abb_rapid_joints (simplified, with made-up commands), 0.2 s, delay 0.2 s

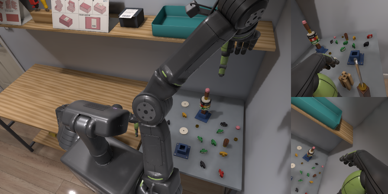R joints 160 -18 97 51 66 112 144, 365 -267 1542, 0 0 -100, 100 0 0, 96, tips 15 -12 123, 21 106 124, 4 106 125, -13 107 122, -28 104 102. L joints 41 61 -64 124 70 -37 15, 365 94 915, -12 -36 -92, -70 69 -18, 96, tips 15 12 123, 21 -106 124, 4 -106 125, -13 -107 122, -28 -104 102. Torso joints 460. Base. Camera -127 -337 1889, 55 43 -72, 53 -84 -11
T_ROB_R: MoveAbsJ [160.3,-17.9,97.5,51.3,66.4,111.8,144.1], v10, fine, tool0;
T_ROB_R: g_MoveTo 96.0;
T_ROB_R: Set_thumb [14.9,-12.0,123.1];
T_ROB_R: Set_index [21.1,105.6,124.2];
T_ROB_R: Set_middle [3.9,106.3,125.3];
T_ROB_R: Set_ring [-12.6,106.7,121.6];
T_ROB_R: Set_little [-28.2,104.4,102.2];
T_ROB_L: MoveAbsJ [40.5,60.6,-63.8,124.3,69.6,-36.8,14.7], v10, fine, tool0;
T_ROB_L: g_MoveTo 96.0;
T_ROB_L: Set_thumb [15.1,12.0,123.1];
T_ROB_L: Set_index [21.1,-105.7,124.2];
T_ROB_L: Set_middle [4.0,-106.2,125.3];
T_ROB_L: Set_ring [-12.5,-106.9,121.6];
T_ROB_L: Set_little [-28.1,-104.4,102.2];
Set_torso [460.4];
Set_base [0.0,0.0,0.0];

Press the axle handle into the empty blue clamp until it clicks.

T_ROB_R: MoveAbsJ [157.8,-17.1,104.3,48.6,48.5,107.2,149.6], v150, fine, tool0;
T_ROB_L: MoveAbsJ [40.6,60.6,-63.7,124.4,69.6,-36.9,14.7], v10, fine, tool0;
T_ROB_L: Set_thumb [15.0,12.0,123.1];
Set_base [0.0,-0.1,0.0];
